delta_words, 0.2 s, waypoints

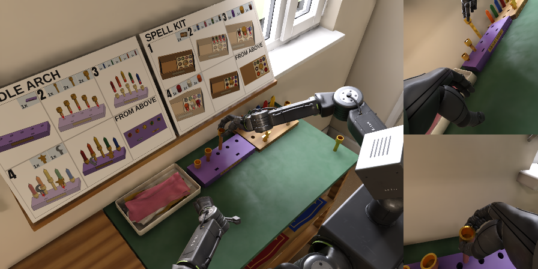R 81 944 929, -61 79 -10, -16 0 99, 22, tips 13 22 104, 20 57 105, 6 57 105, -8 36 47, -18 35 43. L 19 1022 608, -4 99 16, 23 17 -96, 38, tips 13 -14 105, 18 -64 105, 3 -64 105, -10 -65 102, -23 -67 92. Base. Camera 1091, 0 72 70, 100 0 0

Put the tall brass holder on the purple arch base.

R left 11 down 2 near 15 ccw 5 close 15t502513496i499494498m499494498r500500500l501499501 L right 0 ccw 1 close 1t500500500i500501500m500501500r500501500l500500500 B500500500
